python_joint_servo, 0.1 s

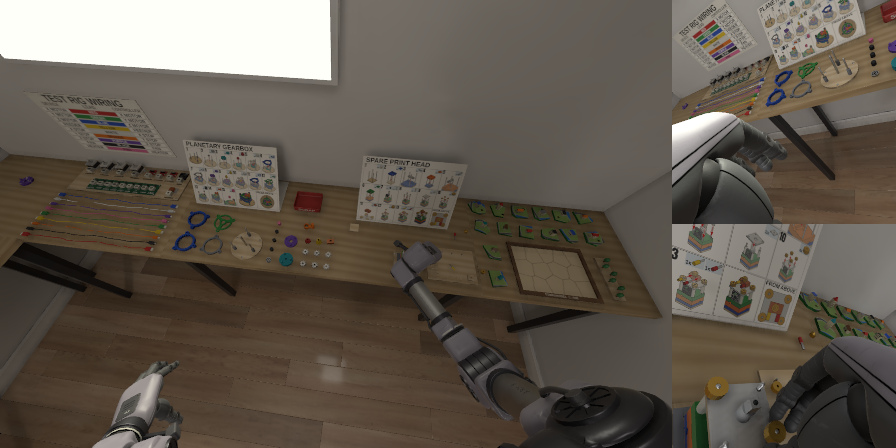R joints -1 16 79 -21 -72 84, 405 -488 107, 0 0 -100, 21 -98 -1, 18, tips 15 30 124, 22 64 126, 5 62 125, -12 43 56, -28 40 51. L joints -19 19 133 11 -76 14, 369 320 271, 0 0 -100, -100 0 0, 96, tips 15 12 123, 26 -105 124, 5 -106 125, -16 -106 122, -40 -102 103. Torso joints 762. Base. Head -28 58. Camera 221 -32 961, 47 -25 -85, -47 -88 0
right.servo_j([-0.011, 0.274, 1.384, -0.372, -1.261, 1.471])
right.gripper.move(0.018)
right.move_thumb(0.015, 0.030, 0.124)
right.move_index(0.022, 0.064, 0.126)
right.move_middle(0.005, 0.062, 0.125)
right.move_ring(-0.012, 0.043, 0.056)
right.move_little(-0.028, 0.040, 0.051)
left.servo_j([-0.332, 0.338, 2.328, 0.193, -1.329, 0.237])
left.gripper.move(0.096)
left.move_thumb(0.015, 0.012, 0.123)
left.move_index(0.026, -0.105, 0.124)
left.move_middle(0.005, -0.106, 0.125)
left.move_ring(-0.016, -0.106, 0.122)
left.move_little(-0.040, -0.102, 0.103)
torso.move(0.762)
base.move(0.000, 0.000, 0.000)
head.move(-0.488, 1.012)

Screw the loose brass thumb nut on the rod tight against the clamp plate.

right.servo_j([-0.143, 0.368, 1.491, -0.194, -0.964, 1.078])
right.gripper.move(0.020)
right.move_thumb(0.015, 0.029, 0.124)
right.move_index(0.022, 0.065, 0.126)
right.move_middle(0.005, 0.064, 0.125)
right.move_little(-0.027, 0.039, 0.052)
left.servo_j([-0.331, 0.336, 2.328, 0.191, -1.329, 0.235])
